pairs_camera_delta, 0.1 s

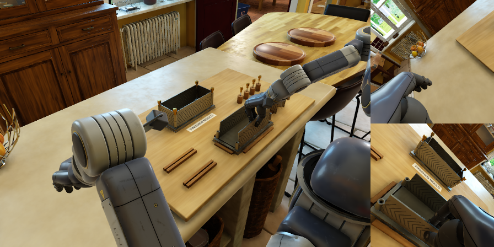R 251 -3 987, 9 78 62, -73 -37 57, 0, tips 16 37 125, 21 51 126, 4 52 124, -13 51 122, -28 51 109. L -160 136 505, 1 80 59, 75 38 -54, 96, tips 15 12 123, 21 -106 124, 4 -106 125, -13 -107 122, -28 -104 102. Base. Camera 677, -1 -80 -60

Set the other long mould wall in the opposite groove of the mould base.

R: position x=+3 y=+3 z=+2 rotation rx=-0.1 ry=-1.1 rz=+1.0 thumb thumb_x=+2 thumb_y=+10 thumb_z=-3 index index_x=+0 index_y=-1 index_z=-1 middle middle_x=+0 middle_y=+0 middle_z=+0 ring ring_x=+0 ring_y=-1 ring_z=+0 little little_x=+0 little_y=-1 little_z=+0 | L: position x=+0 y=+0 z=+0 | base forward=+0 left=+0 turn_left=+0.0
